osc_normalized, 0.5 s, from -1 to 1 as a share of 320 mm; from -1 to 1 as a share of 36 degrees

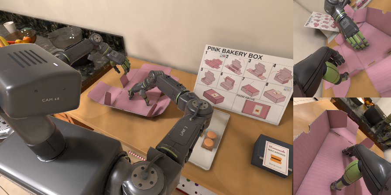R 533 54 15, 1 3 -100, 12 99 3, 96, tips 16 -12 122, 21 104 125, 4 107 125, -13 106 122, -28 104 102. L 632 199 113, 16 -8 -98, -3 100 -9, 31, tips 15 -24 124, 21 -71 125, 4 -70 125, -12 -70 122, -28 -72 109. Base. Camera -79 -308 714, 64 33 -69, 40 -92 -7

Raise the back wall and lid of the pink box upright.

[-0.001, 0.002, 0.001, 0.000, 0.000, 0.000, -0.82, 0.000, 0.000, 0.000, 0.000, 0.000, 0.000, 0.001, -0.003, 0.000, 0.000, 0.000, 0.000, 0.000, 0.000, 0.000, 0.001, 0.001, -0.001, 0.000, 0.000, 0.000, 0.39, -0.002, 0.003, 0.001, 0.000, 0.003, 0.001, 0.001, 0.003, 0.003, 0.000, 0.000, 0.000, 0.000, 0.000, 0.000, 0.000, 0.000, 0.000]
